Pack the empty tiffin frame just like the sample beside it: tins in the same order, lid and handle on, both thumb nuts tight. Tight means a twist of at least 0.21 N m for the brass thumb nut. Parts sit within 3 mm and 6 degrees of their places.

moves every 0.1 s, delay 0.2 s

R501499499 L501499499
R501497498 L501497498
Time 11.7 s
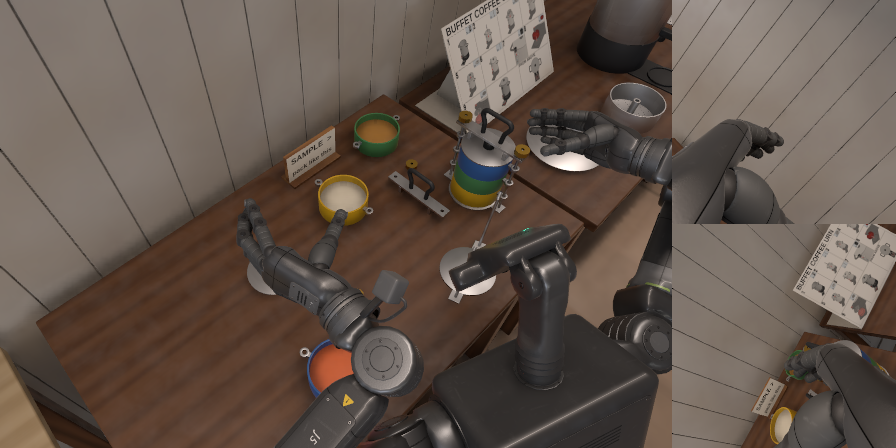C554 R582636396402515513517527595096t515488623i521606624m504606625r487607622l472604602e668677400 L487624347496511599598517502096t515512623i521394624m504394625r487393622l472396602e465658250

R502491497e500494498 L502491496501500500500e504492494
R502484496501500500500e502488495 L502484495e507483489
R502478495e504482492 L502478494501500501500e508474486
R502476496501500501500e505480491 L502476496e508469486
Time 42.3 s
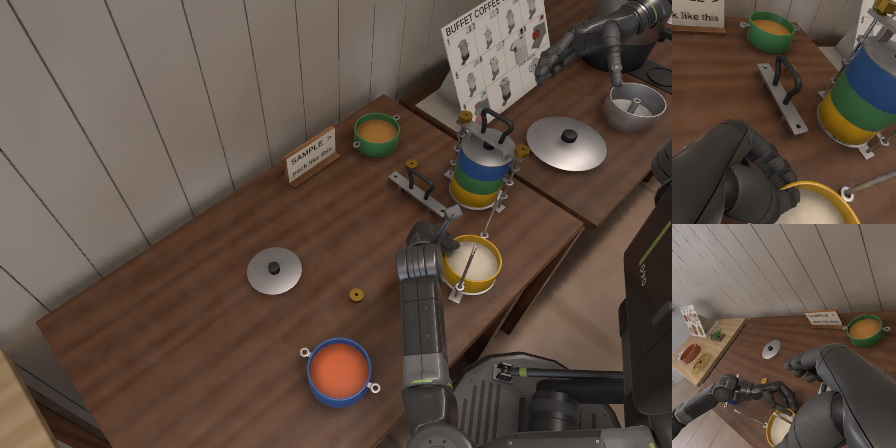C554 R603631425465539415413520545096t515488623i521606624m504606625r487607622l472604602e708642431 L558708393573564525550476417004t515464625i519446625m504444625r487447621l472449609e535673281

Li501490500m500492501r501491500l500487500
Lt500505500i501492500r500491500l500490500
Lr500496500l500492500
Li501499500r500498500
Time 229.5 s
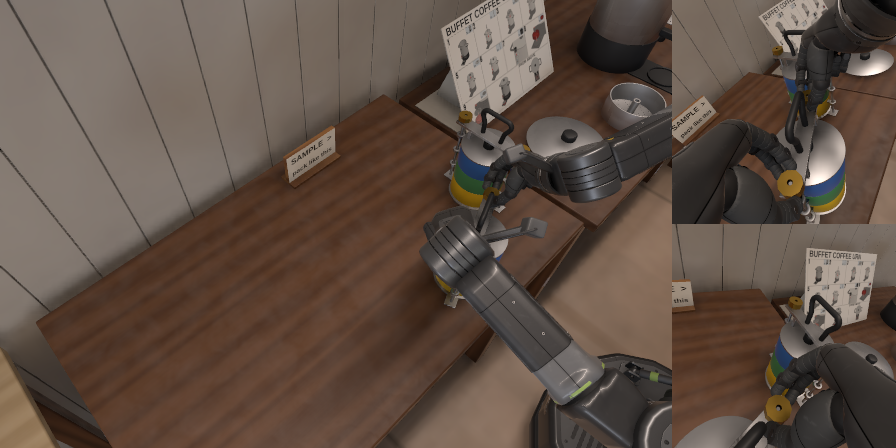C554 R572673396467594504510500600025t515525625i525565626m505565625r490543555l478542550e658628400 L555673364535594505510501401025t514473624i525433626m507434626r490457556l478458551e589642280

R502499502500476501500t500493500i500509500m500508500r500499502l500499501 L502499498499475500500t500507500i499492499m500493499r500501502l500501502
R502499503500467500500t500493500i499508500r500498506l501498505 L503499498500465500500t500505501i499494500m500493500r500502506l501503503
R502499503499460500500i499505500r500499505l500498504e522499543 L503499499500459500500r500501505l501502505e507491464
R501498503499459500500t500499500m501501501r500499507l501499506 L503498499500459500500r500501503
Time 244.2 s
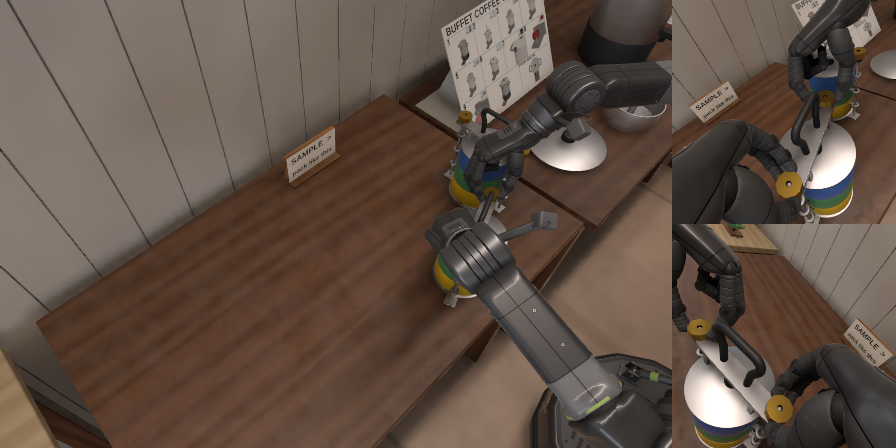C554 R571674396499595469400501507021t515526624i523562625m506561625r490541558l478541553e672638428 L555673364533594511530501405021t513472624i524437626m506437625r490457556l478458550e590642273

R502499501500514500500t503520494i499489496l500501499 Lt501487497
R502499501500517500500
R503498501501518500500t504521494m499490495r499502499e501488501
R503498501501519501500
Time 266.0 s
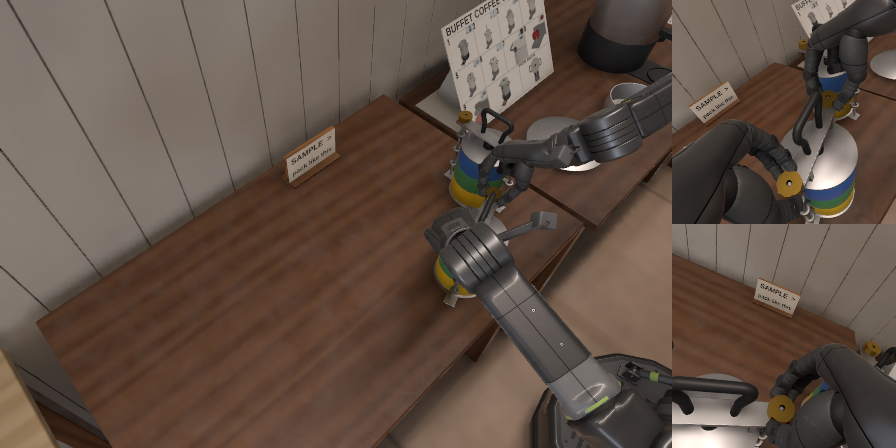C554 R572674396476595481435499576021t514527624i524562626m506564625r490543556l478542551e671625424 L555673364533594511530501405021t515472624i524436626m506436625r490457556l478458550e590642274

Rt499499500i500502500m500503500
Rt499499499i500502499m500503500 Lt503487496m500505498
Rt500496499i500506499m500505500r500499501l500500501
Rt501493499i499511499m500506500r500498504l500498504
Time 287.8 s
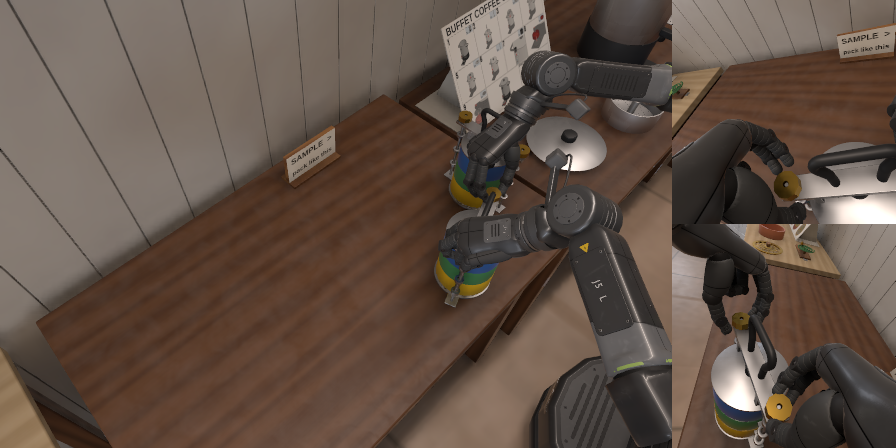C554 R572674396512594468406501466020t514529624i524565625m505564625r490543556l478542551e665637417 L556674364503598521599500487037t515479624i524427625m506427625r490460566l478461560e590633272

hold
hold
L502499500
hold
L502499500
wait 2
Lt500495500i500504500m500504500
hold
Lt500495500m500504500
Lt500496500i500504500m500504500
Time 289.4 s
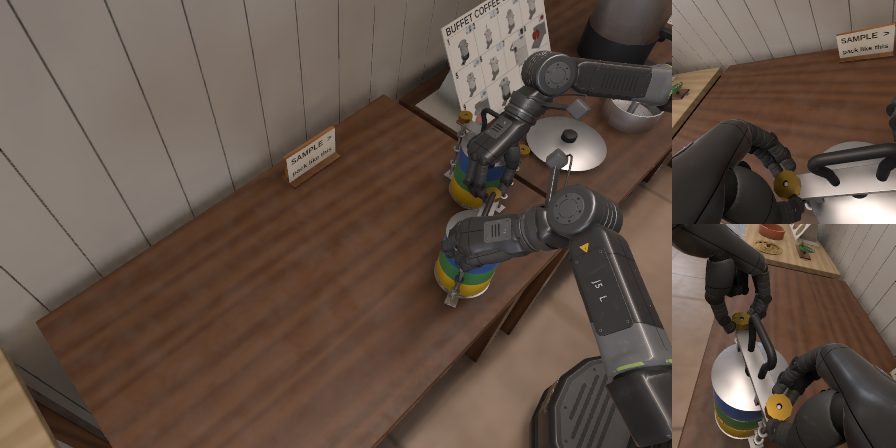C554 R572674396512594468406501466020t515529624i524565625m505564625r490543556l478542551e665637417 L556674364503598521599500487027t515475625i524435625m506431625r490460566l478461560e590633272

Lt501488498i499503499m500505499r500500499l500500499
Lt501482495i499507498m500508498r500500497l501500497
hold
Lt501482494i499509497m500508497r500500497l501499497
Lt502479493i498510497m500510497r500500497l501499497
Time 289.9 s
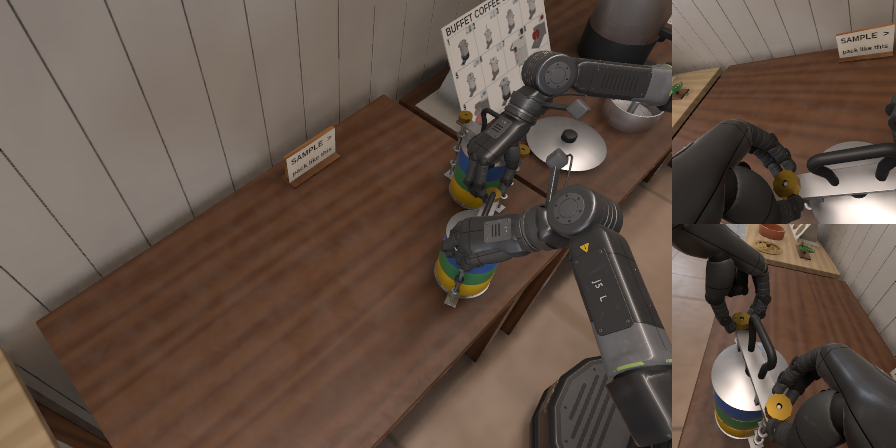C554 R572674396512594468406501466020t515529624i524566625m505564625r490543556l478542551e665637417 L557674365503598521599500487023t516472624i524436625m506433625r490460564l479461557e590633272

Lt502477492i498511496m500511496
Lt502475491i498512496m500512496r500500497l500500498
Lr500500497l500500498
Lt501475491l500500498
L501499500501501499500r499499498l500499498
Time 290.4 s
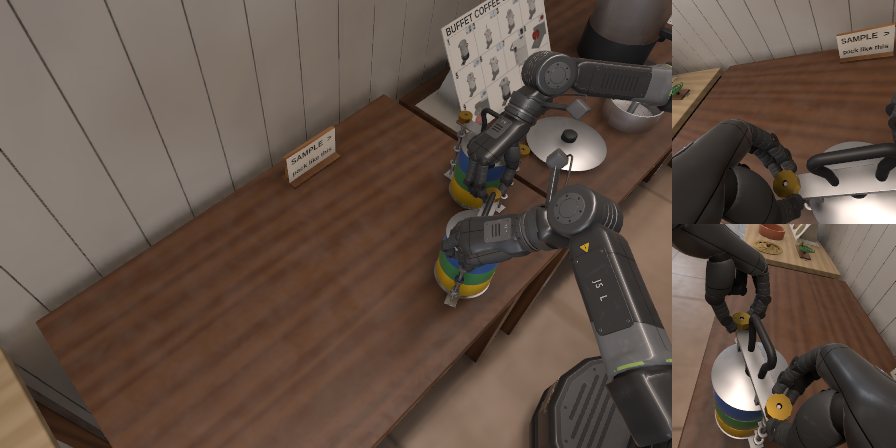C554 R572674396512594468406501466020t515529624i524566625m505564625r490543556l478542551e665637417 L557674365502598520599500487021t516471624i524437625m506433624r491460559l479460554e590633272

L501499500501503499500
L501499500500506499500
L501499500500508500500r500499499l500499499
L501499500500510500500t501474491
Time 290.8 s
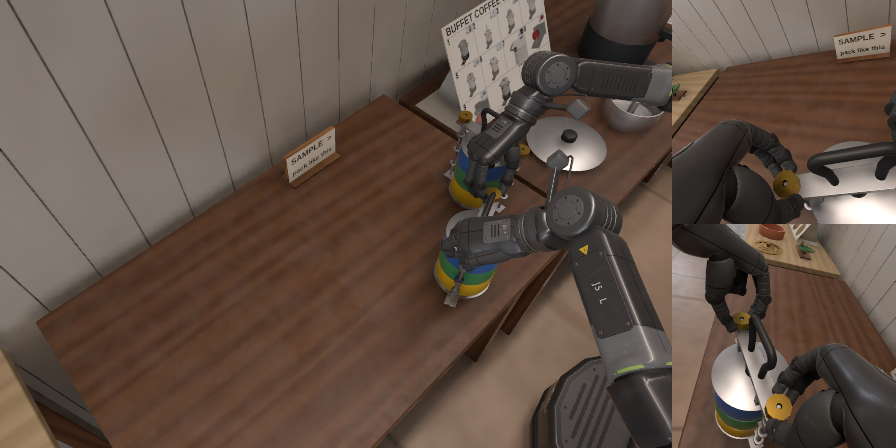C554 R572674396512594468406501466020t515529624i524566625m505564625r490543556l478542551e665637417 L556674364504598521598500483021t516471624i524437625m506433624r490459558l479459552e590633271

L501499500500510500500t501473490r500499499
L501499500500510499500t501472489i497513496m499513496r500499499
L501499500501511499500t501471489
L501499500501511500500t501474490i498512496m500511496r500499499
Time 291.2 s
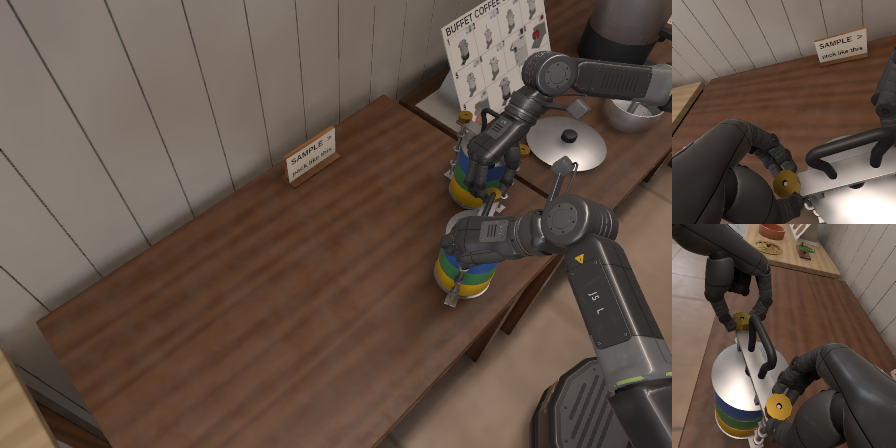C554 R572674396512594468406501466020t515529624i524566625m505564625r490543556l478542551e665637417 L556674364507598520595500469020t516471624i524437625m506434624r490458556l478458551e591634269

L502499500500511500500t499477492i499511497m500509497
L502499500500511500500t498475491i499512496
L502499501500511500500t498472489i498513495m500511496e501500496
L502499501500510500500t498470487i497515494m501512495
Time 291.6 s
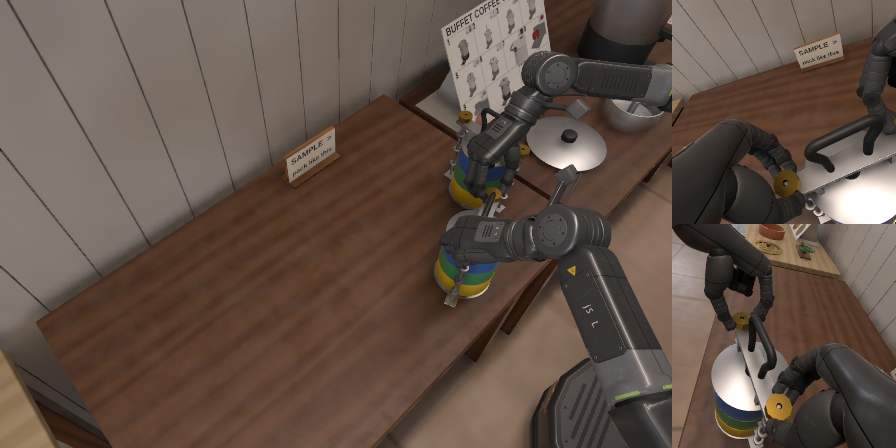C554 R572674396512594468406501466020t515529624i524566625m505564625r490543556l478542551e665637417 L556674364509598519589500455019t518470624i524437625m505435624r490457556l478458551e591635267

L501499501500508499500t498468486i497516494m501513495
L502499501501505499500
L502499500t497469486
L502499500500501500500
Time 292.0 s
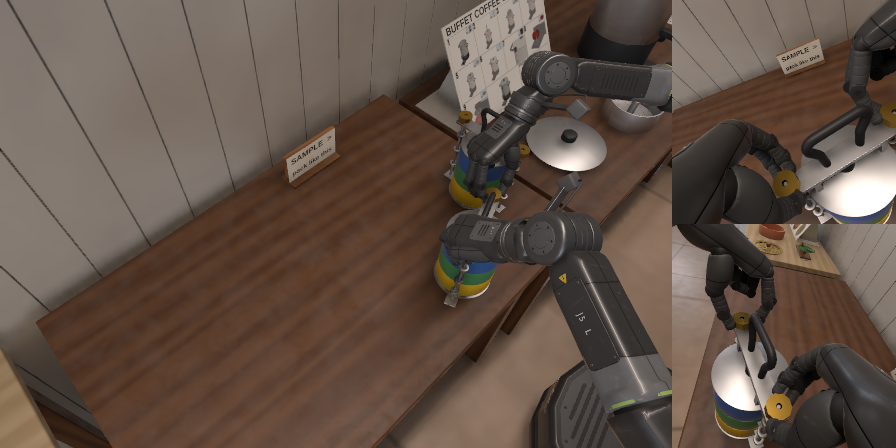C554 R572674396512594468406501466020t515529624i524566625m505564625r490543556l478542551e665637417 L557674365512598518584500445019t519470624i523437625m506435624r490457556l478458551e591635266

hold
Lt496469487
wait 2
Lt497482494i499509498m500508498
Lt500498500i500501500m500501500
Lt500501500i500499500m500499500
Lt500501500i500498500m500499500
Lt500501500i500498500m500498500
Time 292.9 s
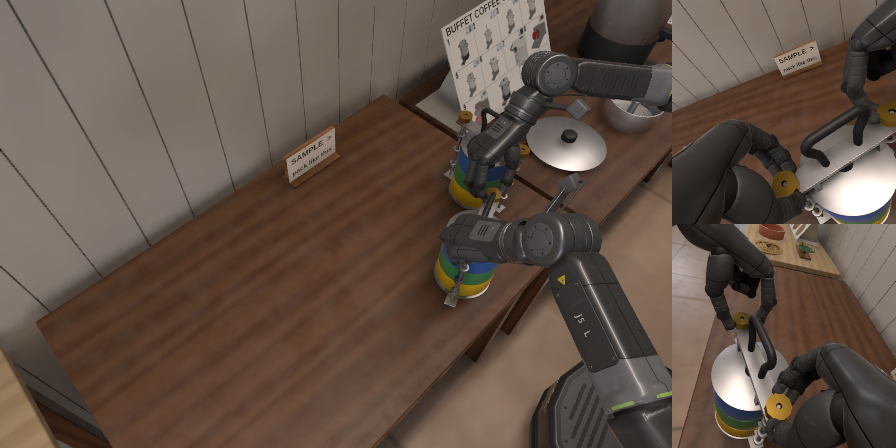C554 R572674396512594468406501466020t515529624i524566625m505564625r490543556l478542551e665637417 L557674365512598518583500445022t519471625i524436625m506434625r490457556l478458551e591635266

Ri498489497m501492497 Lt500502500i500498500m500498500
Lt498509500i500493500m500492500r500501502l500501502
L501498500t497508500r500502506l500502505
Lt497505500m500496500r500501505l500501504
Lt498501500m500501500r500501503
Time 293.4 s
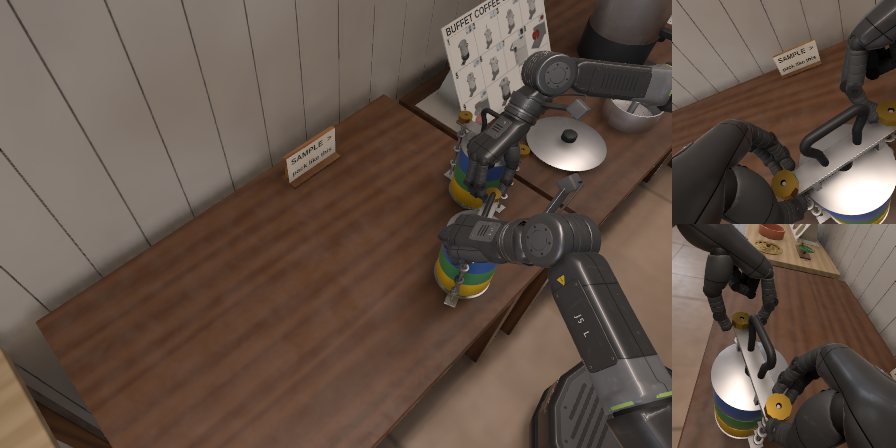C554 R572674396512594468406501466021t515529624i523566625m506564625r490543556l478542551e665637417 L557674365512598518583500444036t518478624i524429625m506426625r490458558l478460553e591635266

Lr500500502l500500502
Lt499500500m500501501r500500502
L501498499500496501500r500500502
L500498498500488501500r500500502l501500502
L500498498499482500500r500500502
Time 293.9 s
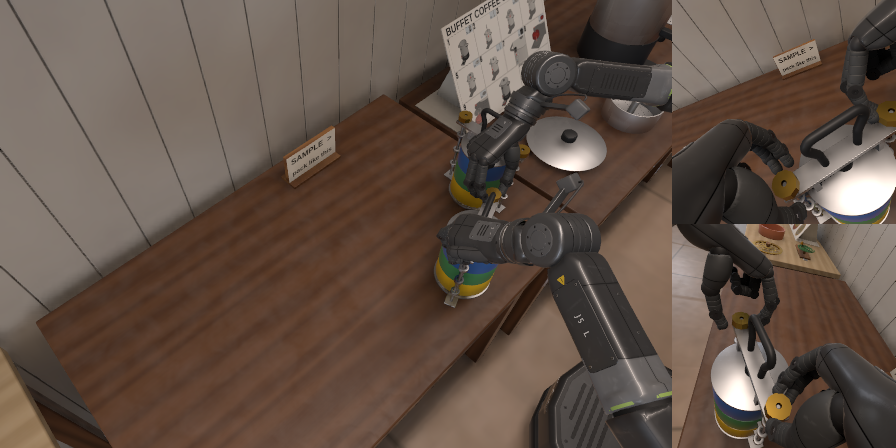C554 R572674396512594468406501466021t515529624i523566625m507564625r490543556l478542551e665637417 L556674364512598518584500446038t516480624i524428625m506427625r490459563l478460557e591635266

L502498499499479500500r500500502
L502499500499482501500l500500501
L502499501500491501500r500501501
L501499500500497500500l500501501
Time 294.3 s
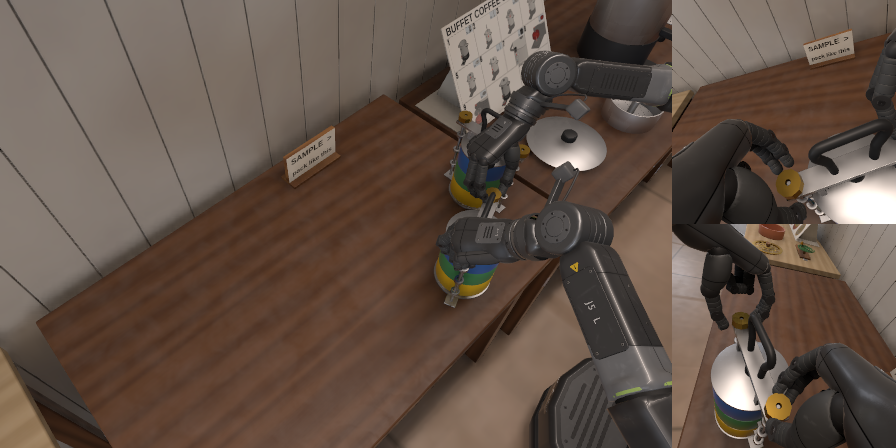C554 R572674396512594468406501466021t515529624i523566625m507564625r490543556l478542551e665637417 L556674364506598520595500470037t515480624i524428625m506427626r490459565l479460558e591634268

Le500496501
hold
hold
Lt500497500i500501500m500503500
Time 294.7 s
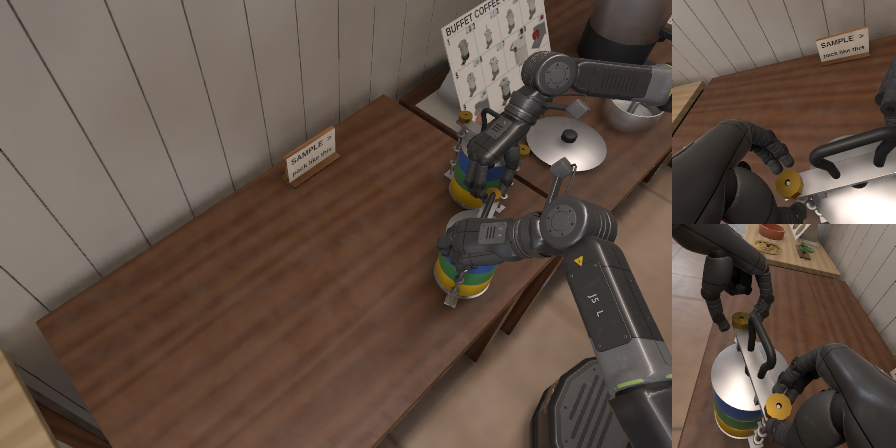C554 R572674396512594468406501466021t515529624i523566625m507564625r490543556l478542551e665637417 L556674364506598520596500473037t515480624i524428625m506427626r490460566l478461559e591633269

Lt500495500i500504500m500506500
Lt500495500
Lt500495500i500504500m500506500
Lt500496500i500504500m500506500
Lt499496500i500504500m500506500
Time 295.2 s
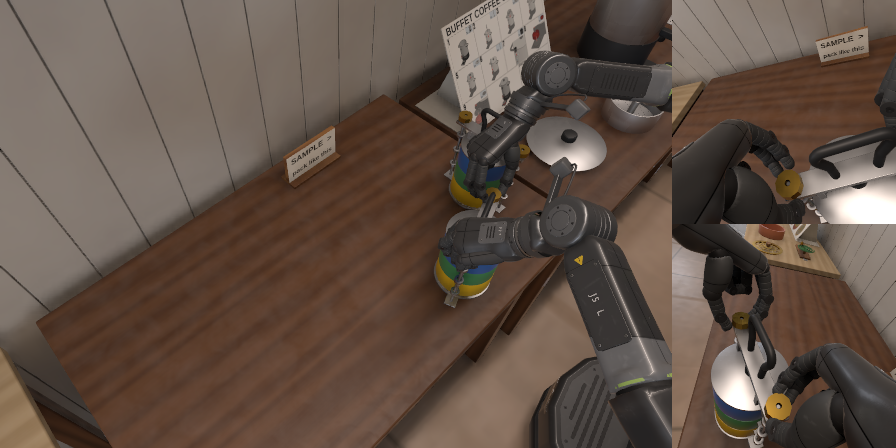C554 R572674396512594468406501466021t515529624i523566625m507564625r490543556l478542551e665637417 L556674364506598520596500473028t516475624i524431625m506432626r490460566l478461559e591633269

Lt500501500i500504500m500500499
Li500504500
Lt500492498i500502499m500505498
Lt500489498i499503499m500507499r500500499l501500499
Lt500488498i499504499m500507499r500500497l501499498
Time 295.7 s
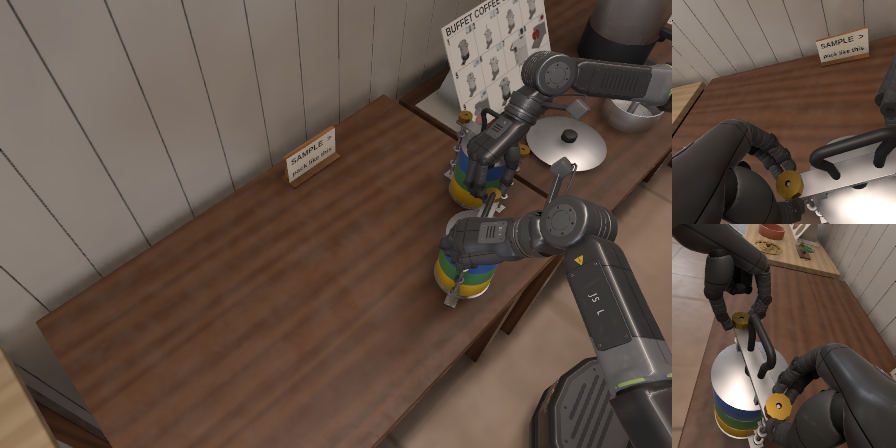C554 R572674396512594468406501466021t515529624i523566625m507564625r490543556l478542551e665637417 L556674364506598520596500473024t515474624i524435625m506435625r490460566l478461559e591633269

Lt501488497i499505499m500507498l501500497
Lt501487497m500508498r500500497
Lt501486496i499506498m500508497r500499498l500500498
Lt501485496m499509497
Lt501484496i499507498r500499499l500499499
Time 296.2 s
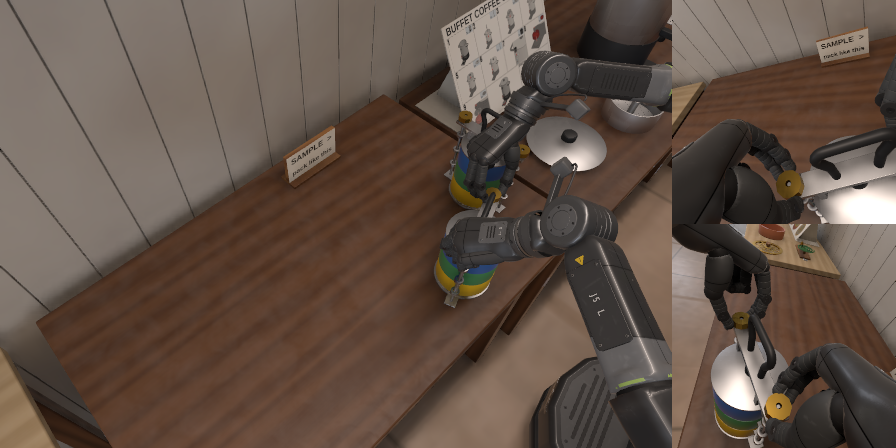C554 R572674396512594468406501466021t515529624i523566625m507564625r490543556l478542551e665637417 L556674364505598520596500473022t515473625i523436625m506436625r490459562l479461556e591633269

L502499501500501500500t501482495m499510496r500499499l500499499
L502500500500502500500
L502500500500504499500t502480494i499508498m500511496r499500499
L502499501500507499500
L502499501500510500500t502478493i499510497m500512495r500500499l500500499
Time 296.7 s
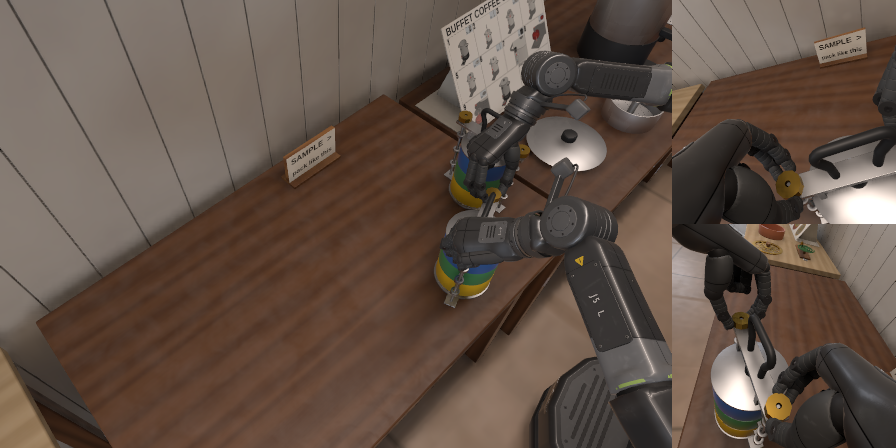C554 R572674396512594468406501466021t515529624i523566625m507564625r490543556l478542551e665637417 L556674364506598520595500470022t515473625i523436625m506436625r490459561l479460555e591633268

L502499501500511500500
L502499501500511499500t501476492i499511496m500512495r500499498
L502499501500511499500
L502499501501511500500t500475491m500513495l500499499
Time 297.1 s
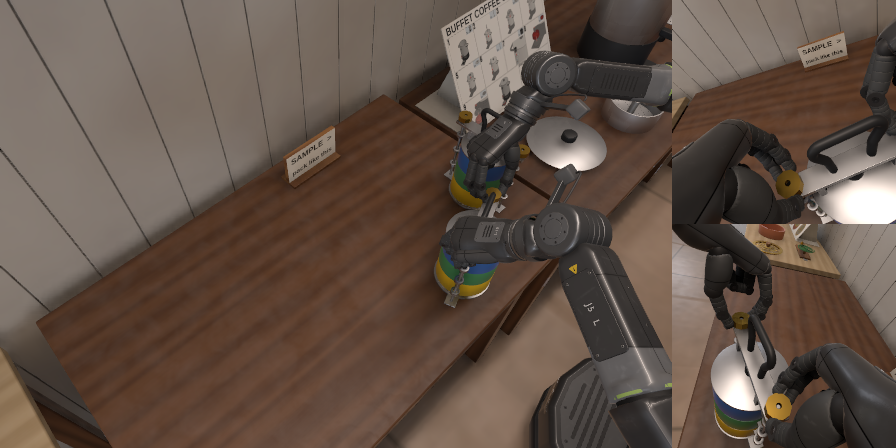C554 R572674396512594468406501466021t515529624i523566625m507564625r490543556l478542551e665637417 L556674364509598518590500456021t517472625i524436625m506437625r490459560l478460554e591634267

L502499501501511500500t499474490i498511496
L502499501500511500500t499473490m500513495
L502499502500512500500t498472489i498513496m500514494r500500499l501500499
L502498502500512499500
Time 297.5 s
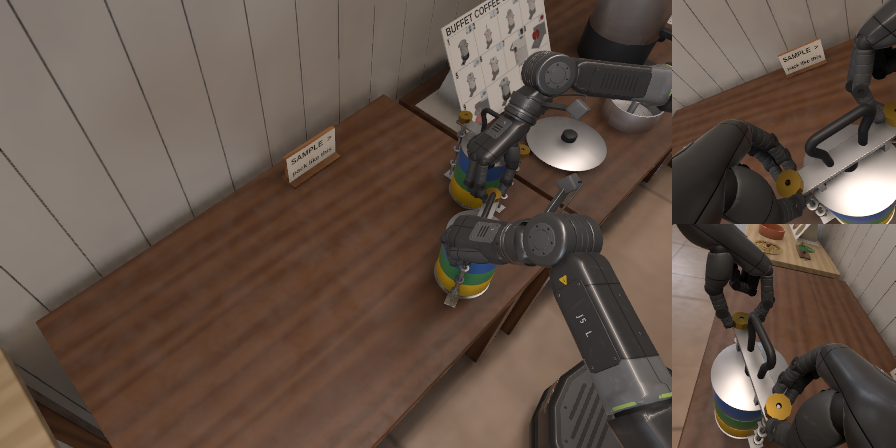C554 R572674396512594468406501466021t515529624i523566625m507564625r490543556l478542551e665637417 L556674364511598517582500443020t519471624i523436625m506437625r490458558l478459553e591635265

L502498502500510499500t496470488i498514496m500514494r500499499
L503498502500507500500
L503498501501504500500t496468487i498515495m499515494r500499499l500500499
Lt495467486
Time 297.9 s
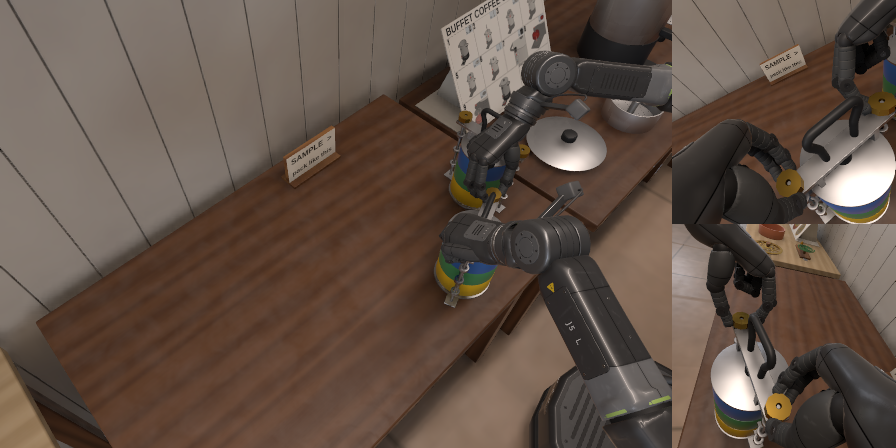C554 R572674396512594468406501466021t515529624i523566625m507564625r490543556l478542551e665637418 L556674364514598515574500433020t520472624i523436625m506438624r490457557l479459552e591636265

Lt496466485i498516494m500516493
hold
hold
hold
